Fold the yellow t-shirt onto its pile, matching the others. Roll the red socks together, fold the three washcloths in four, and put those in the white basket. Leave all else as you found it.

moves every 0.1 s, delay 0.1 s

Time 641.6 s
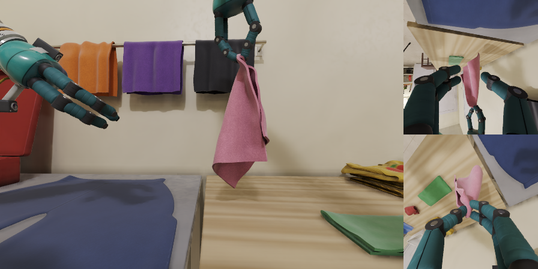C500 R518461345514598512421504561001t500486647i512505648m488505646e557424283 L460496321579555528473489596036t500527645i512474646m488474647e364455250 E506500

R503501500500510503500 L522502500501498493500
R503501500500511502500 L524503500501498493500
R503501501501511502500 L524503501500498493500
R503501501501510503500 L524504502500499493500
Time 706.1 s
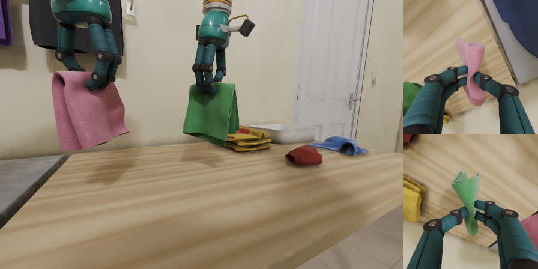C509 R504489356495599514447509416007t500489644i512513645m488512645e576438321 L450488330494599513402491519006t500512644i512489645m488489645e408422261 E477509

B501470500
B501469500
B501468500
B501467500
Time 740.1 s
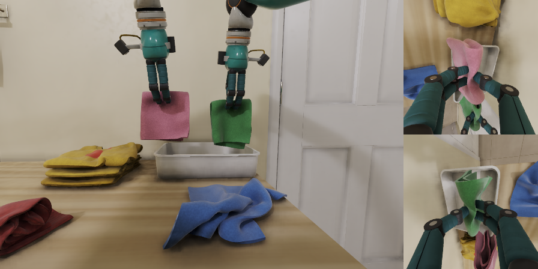C506 R521491374497594533505534406006t500489644i512513646m488512646e573444301 L475488361503590543492457590006t500512644i512489645m488490645e413428291 E500506

R501498478495500499500
R502499477494500500500e509495496
R502501478494499500500e508495496
R502504480494500499500e506497497
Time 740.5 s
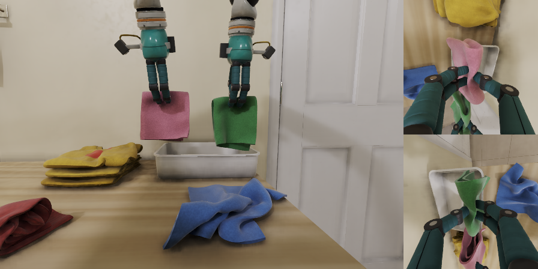C506 R521491364498597526506526404006t500490644i512513647m488512646e577442299 L475488361503590544492457590006t500512644i512489645m488490645e413428291 E500506

R501509482494500499500
R500514484495500500500
R501518490495500500500
R501517497496500500500
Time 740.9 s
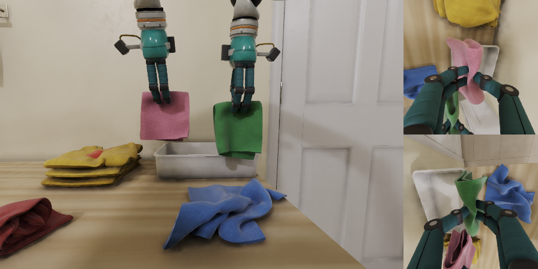C506 R521496356499598519506519402006t500490643i512513647m488512647e580442298 L475488361503590543492457590006t500512644i512489645m488490645e413428291 E500506

R500515501497500500500
R499513502
R500510502499499500500
R500506502
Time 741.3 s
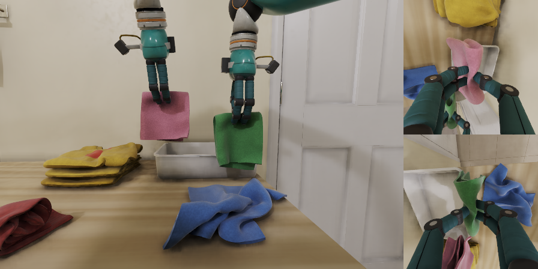C506 R521502356499599515506515401006t500490643i512513647m488512647e580446300 L475488361503590543492457590006t500512644i512489645m488490645e413428291 E500506

R500503501
hold
hold
hold
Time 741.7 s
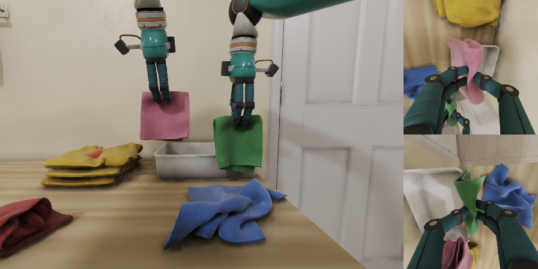C506 R522503357498599515506515401006t500490643i512513647m488512647e580447300 L475488361503590543492457590006t500512644i512489645m488490645e413428291 E500506

hold
hold
hold
hold
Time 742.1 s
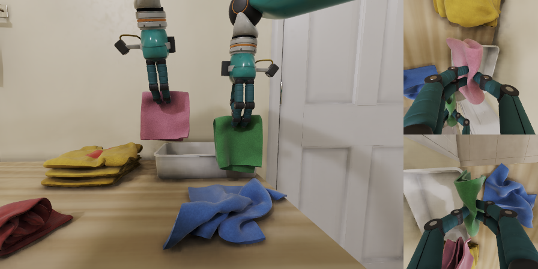C506 R522503357498599515506515401006t500490643i512513647m488512647e580447300 L475488361503590543492457590006t500512644i512489645m488490645e413428291 E500506

hold
hold
hold
R499501501
